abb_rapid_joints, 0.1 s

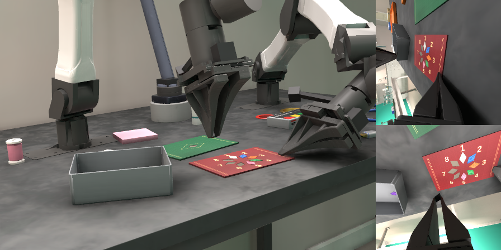R joints 12 9 106 46 97 23, 401 -230 69, 33 -5 -94, 21 98 2, 11. L joints 31 63 52 45 37 24, 431 -91 11, -23 -79 -57, 17 55 -82, 0. Camera 947 -734 236, -75 62 -21, 65 76 -5
T_ROB_R: MoveAbsJ [12.0,9.3,106.2,46.3,96.9,23.1], vmax, fine, tool0;
T_ROB_R: g_MoveTo 10.8;
T_ROB_L: MoveAbsJ [30.7,62.5,52.5,45.5,37.3,23.7], vmax, fine, tool0;
T_ROB_L: g_MoveTo 0.0;

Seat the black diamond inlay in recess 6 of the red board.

T_ROB_R: MoveAbsJ [17.6,13.3,106.8,40.8,101.5,32.7], vmax, fine, tool0;
T_ROB_R: g_MoveTo 0.8;
